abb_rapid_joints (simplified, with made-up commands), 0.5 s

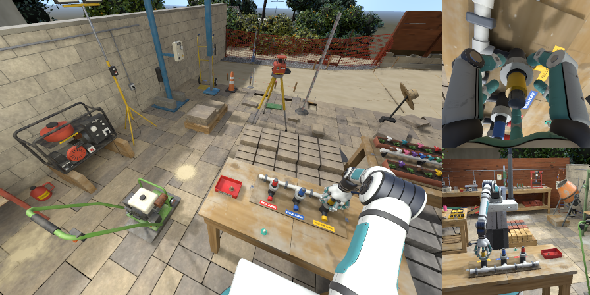R joints 16 66 67 0 46 -158, 694 -185 102, 0 -1 -100, -79 62 0, 66, tips 0 -41 147, 39 -13 147, 24 33 147, -24 33 146, -38 -12 146. Torso joints 893. Base. Camera 20 218 982, 67 28 -69, 39 -92 0
MoveAbsJ [16.2,66.2,67.3,-0.4,46.5,-157.8], v10, fine, tool0;
g_MoveTo 65.6;
Set_thumb [0.0,-40.7,146.6];
Set_index [38.8,-12.7,146.7];
Set_middle [24.0,33.2,146.6];
Set_ring [-23.7,33.1,146.3];
Set_little [-38.3,-12.3,146.3];
Set_torso [892.6];
Set_base [0.0,0.0,0.0];

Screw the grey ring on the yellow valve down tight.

MoveAbsJ [16.3,68.1,66.3,-0.1,45.3,-165.5], v40, fine, tool0;
g_MoveTo 52.8;
Set_thumb [0.0,-34.5,146.6];
Set_index [32.1,-10.0,146.7];
Set_middle [20.0,27.5,146.6];
Set_ring [-20.0,28.2,146.3];
Set_little [-32.5,-10.8,146.3];
Set_base [-0.1,-0.1,0.0];
